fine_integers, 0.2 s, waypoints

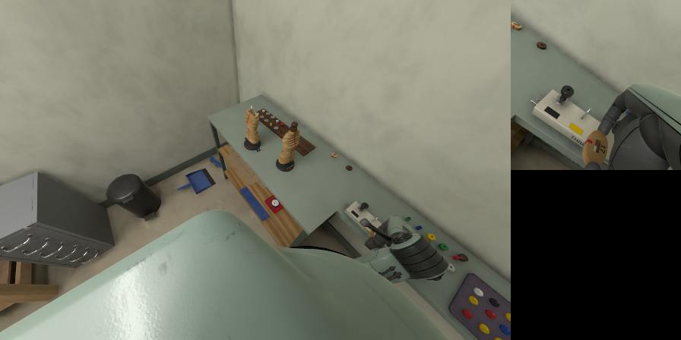R 505 -56 113, 0 4 -100, 100 2 0, 24, tips 21 26 129, 23 86 130, 8 54 76, -13 52 68. Base. Head 55 55. Camera 71 59 738, 33 47 -82, 82 -57 0
50509,-5590,11280,-21737,-22238,-447,2435,2071,2640,12884,2258,8607,13044,796,5364,7578,-1347,5157,6758,0,0,0,9612,9602

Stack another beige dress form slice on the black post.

49768,549,11973,-20158,-23521,-523,919,2098,3141,12775,2294,8102,12867,832,5314,7631,-1343,5077,6807,-1,0,-3,9610,9602
